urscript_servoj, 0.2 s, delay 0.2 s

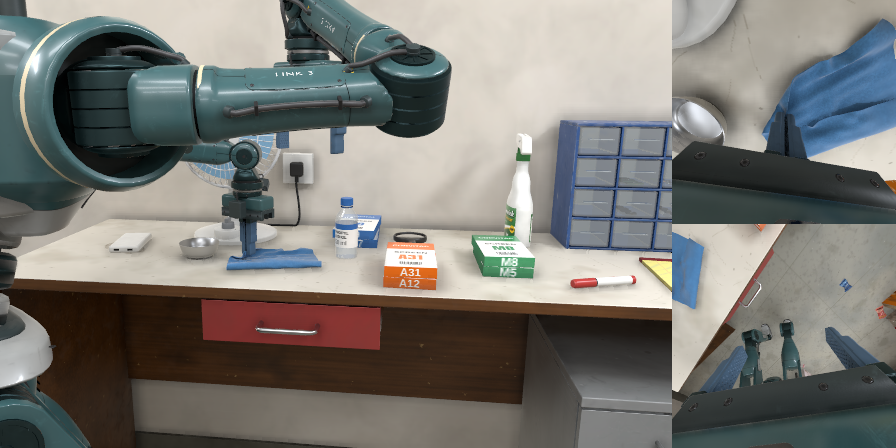R joints 92 43 -63 114 -76 115 -105, 380 -172 394, 0 0 -100, 0 -100 0, 110. L joints 72 33 -83 79 76 -84 59, 529 178 132, 0 0 -100, 22 -98 0, 2. Torso joints 373. Base. Camera -247 -827 469, 71 67 -22, 69 -72 1
servoj([1.6082, 0.7485, -1.1051, 1.9896, -1.3302, 2.0042, -1.8409]) # right
rq_move(0) # right
servoj([1.2614, 0.5704, -1.4524, 1.3807, 1.3261, -1.4743, 1.0303]) # left
rq_move(250) # left
set_torso([0.373])
set_base([0.000, 0.000, 0.0000])

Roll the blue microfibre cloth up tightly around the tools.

servoj([1.2949, 0.6333, -1.4764, 1.3992, 1.3619, -1.4617, 0.6097]) # left
rq_move(247) # left
